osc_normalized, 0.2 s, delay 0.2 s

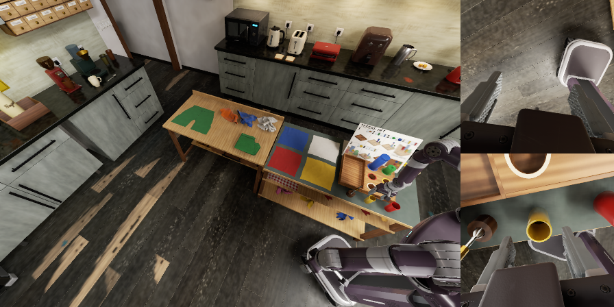R 317 -257 113, 1 0 -100, -82 -57 0, 66. L 261 486 336, 0 0 -100, 0 -100 0, 94. Base. Camera 392 813 1286, 51 -25 -82, -47 -88 -3

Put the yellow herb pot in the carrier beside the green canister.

[-0.007, 0.005, -0.124, 0.000, 0.000, 0.000, -0.41, 0.000, 0.000, 0.000, 0.000, 0.000, 0.000, -1.00, 0.000, 0.000, 0.000]
